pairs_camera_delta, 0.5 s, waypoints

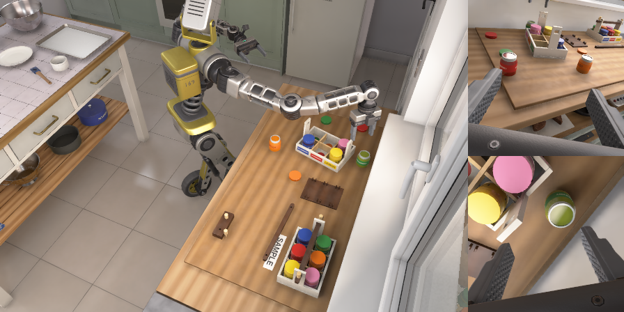R 517 -86 1609, 8 75 66, 95 -26 19, 72. L 109 -486 1962, 53 71 -45, -84 42 -33, 90. Base. Camera 1328, -4 -67 -74

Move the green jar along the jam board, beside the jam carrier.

R: position x=+19 y=+13 z=+17 rotation rx=-3.2 ry=-19.8 rz=-23.6 | L: position x=+0 y=+0 z=+0 rotation rx=-0.2 ry=+0.5 rz=+0.7 | base forward=+0 left=+0 turn_left=+0.0
